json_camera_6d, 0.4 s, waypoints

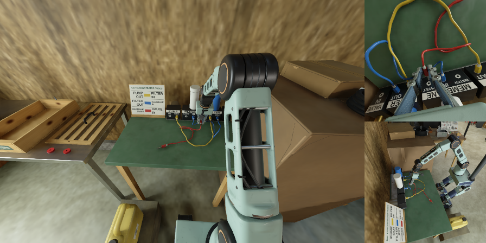R 131 -1 842, 1 52 85, -100 -4 3, 17. Base. Head 3 41. Camera 615, 0 -76 -65
{"arm": {"position": [0.131, -0.001, 0.842], "rotation": [-0.050, 0.852, -0.521, -0.999, -0.038, 0.034], "gripper": 0.017}, "base": [0.000, 0.000, 0.000], "head": [0.056, 0.708]}

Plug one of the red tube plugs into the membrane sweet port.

{"arm": {"position": [0.135, -0.006, 0.855], "rotation": [-0.058, 0.852, -0.521, -0.998, -0.043, 0.040], "gripper": 0.000}, "base": [0.000, 0.000, 0.000], "head": [0.054, 0.708]}
